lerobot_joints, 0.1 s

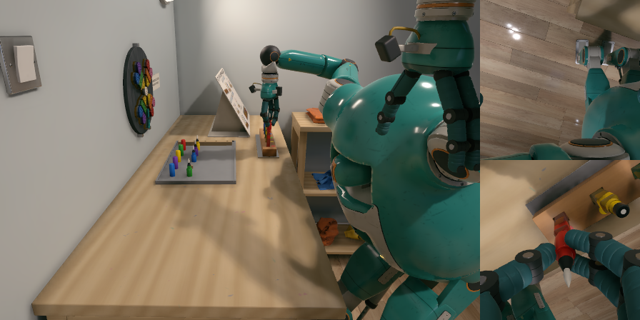R joints -55 62 94 130 -73 101 -40, 172 -515 132, -1 0 -100, -70 -71 1, 6, tips 0 -11 145, 12 12 146, -12 13 146. L joints 170 105 -82 130 -34 116 -17, 242 285 309, 0 0 -100, 0 -100 0, 126, tips 0 75 145, 12 -74 147, -12 -74 147. Torso joints 359. Base. Camera 580 645 441, -23 -91 -35, -97 25 0
{"right_j1.pos": -54.5, "right_j2.pos": 61.6, "right_j3.pos": 94.2, "right_j4.pos": 129.6, "right_j5.pos": -72.9, "right_j6.pos": 100.8, "right_j7.pos": -40.2, "right_grip.pos": 5, "right_thumb_x.pos": 0.0, "right_thumb_y.pos": -10.9, "right_thumb_z.pos": 144.6, "right_index_x.pos": 11.5, "right_index_y.pos": 12.0, "right_index_z.pos": 145.9, "right_middle_x.pos": -11.5, "right_middle_y.pos": 12.6, "right_middle_z.pos": 145.8, "left_j1.pos": 169.9, "left_j2.pos": 105.3, "left_j3.pos": -81.7, "left_j4.pos": 130.4, "left_j5.pos": -34.4, "left_j6.pos": 115.9, "left_j7.pos": -17.0, "left_grip.pos": 100, "left_thumb_x.pos": 0.0, "left_thumb_y.pos": 75.1, "left_thumb_z.pos": 145.4, "left_index_x.pos": 11.5, "left_index_y.pos": -74.0, "left_index_z.pos": 146.6, "left_middle_x.pos": -11.5, "left_middle_y.pos": -74.0, "left_middle_z.pos": 146.6, "t1.pos": 359.2, "forward.pos": 0.0, "left.pos": 0.0, "turn_left.pos": 0.0}

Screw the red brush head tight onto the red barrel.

{"right_j1.pos": -55.3, "right_j2.pos": 61.7, "right_j3.pos": 93.9, "right_j4.pos": 129.2, "right_j5.pos": -72.8, "right_j6.pos": 100.1, "right_j7.pos": -14.3, "right_grip.pos": 0, "right_thumb_x.pos": 0.0, "right_thumb_y.pos": 3.5, "right_thumb_z.pos": 137.8, "right_index_x.pos": 11.5, "right_index_y.pos": 1.1, "right_index_z.pos": 141.2, "right_middle_x.pos": -11.5, "right_middle_y.pos": 1.6, "right_middle_z.pos": 140.9, "left_j1.pos": 169.8, "left_j2.pos": 105.4, "left_j3.pos": -81.8, "left_j4.pos": 130.6, "left_j5.pos": -34.5, "left_j6.pos": 115.7, "left_j7.pos": -17.1, "left_grip.pos": 100, "left_thumb_x.pos": 0.0, "left_thumb_y.pos": 75.1, "left_thumb_z.pos": 145.4, "left_index_x.pos": 11.5, "left_index_y.pos": -74.0, "left_index_z.pos": 146.6, "left_middle_x.pos": -11.5, "left_middle_y.pos": -74.0, "left_middle_z.pos": 146.6, "t1.pos": 360.4, "forward.pos": -0.2, "left.pos": -0.1, "turn_left.pos": 0.0}
